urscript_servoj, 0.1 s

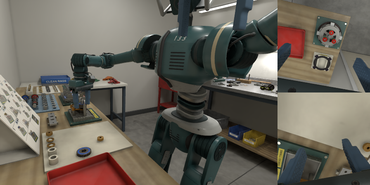R joints 65 62 -69 115 79 -94 107, 403 -277 137, 0 -1 -100, 83 55 0, 63. L joints 5 126 29 117 -43 98 -141, 289 300 433, 0 0 -100, 0 100 0, 110. Torso joints 476. Base. Camera 564 515 379, -50 -83 -23, -86 51 3
servoj([1.1258, 1.0888, -1.2004, 2.0153, 1.3717, -1.6352, 1.8704]) # right
rq_move(109) # right
servoj([0.0845, 2.1926, 0.5052, 2.0481, -0.7419, 1.7184, -2.4592]) # left
rq_move(0) # left
set_torso([0.476])
set_base([0.000, 0.000, 0.0000])

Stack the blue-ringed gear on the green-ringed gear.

servoj([1.1261, 0.9165, -1.2242, 1.9765, 1.3165, -1.6661, 1.9983]) # right
set_base([0.000, 0.000, 0.0001])
